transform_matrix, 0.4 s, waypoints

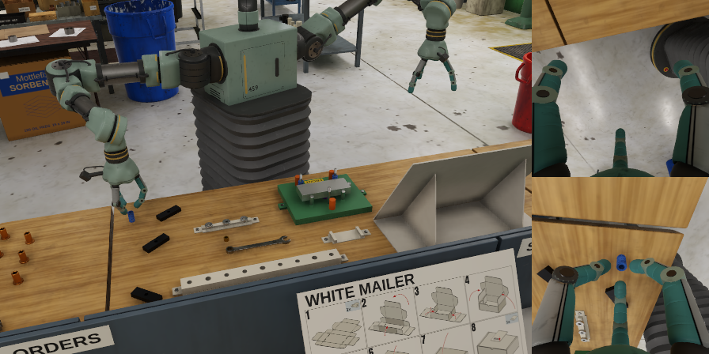R 202 -534 58, 0 0 -100, -71 70 0, 30, tips 0 -23 147, 20 12 146, -20 11 146. L 375 475 235, 0 0 -100, 0 -100 0, 142, tips 0 82 147, 71 -41 147, -71 -41 147. Base. Camera 1321 -791 788, -72 46 -52, 56 83 -3
right matrix: -0.704 -0.710 -0.004 0.202 -0.710 0.704 -0.002 -0.534 0.005 0.001 -1.000 0.058; gripper: 0.030; thumb: 0.000 -0.023 0.147; index: 0.020 0.012 0.146; middle: -0.020 0.011 0.146
left matrix: 1.000 0.000 -0.001 0.375 0.000 -1.000 0.000 0.475 -0.001 0.000 -1.000 0.235; gripper: 0.142; thumb: 0.000 0.082 0.147; index: 0.071 -0.041 0.147; middle: -0.071 -0.041 0.147
base: 0.000 0.000 0.000

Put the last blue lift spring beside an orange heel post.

right matrix: -0.704 -0.710 -0.004 0.200 -0.710 0.704 -0.002 -0.532 0.004 0.001 -1.000 0.033; middle: -0.021 0.012 0.147
